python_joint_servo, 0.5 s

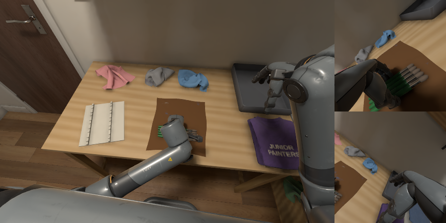R joints 17 31 -6 144 27 -115 34, 462 -230 308, 0 0 -100, 100 0 0, 96, tips 17 -13 122, 29 106 123, 6 107 125, -18 107 121. L joints 3 13 -52 106 -20 -78 58, 452 8 19, 0 0 -100, -100 -4 0, 55, tips 17 -9 124, 27 -80 125, 6 -82 125, -16 -80 121. Torso joints 666. Base. Head 8 55. Camera 121 10 650, 57 8 -82, 14 -99 0
right.servo_j([0.291, 0.548, -0.098, 2.510, 0.475, -2.009, 0.599])
right.gripper.move(0.096)
right.move_thumb(0.017, -0.013, 0.122)
right.move_index(0.029, 0.106, 0.123)
right.move_middle(0.006, 0.107, 0.125)
right.move_ring(-0.018, 0.107, 0.121)
left.servo_j([0.059, 0.222, -0.908, 1.857, -0.357, -1.360, 1.019])
left.gripper.move(0.055)
left.move_thumb(0.017, -0.009, 0.124)
left.move_index(0.027, -0.080, 0.125)
left.move_middle(0.006, -0.082, 0.125)
left.move_ring(-0.016, -0.080, 0.121)
torso.move(0.666)
base.move(0.000, 0.000, 0.000)
head.move(0.139, 0.961)

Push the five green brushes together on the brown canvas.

right.servo_j([0.291, 0.549, -0.098, 2.509, 0.475, -2.009, 0.599])
left.servo_j([0.064, 0.220, -0.904, 1.851, -0.353, -1.359, 1.017])
left.gripper.move(0.051)
left.move_thumb(0.017, -0.013, 0.123)
left.move_index(0.027, -0.081, 0.124)
left.move_middle(0.006, -0.081, 0.125)
left.move_ring(-0.015, -0.082, 0.121)
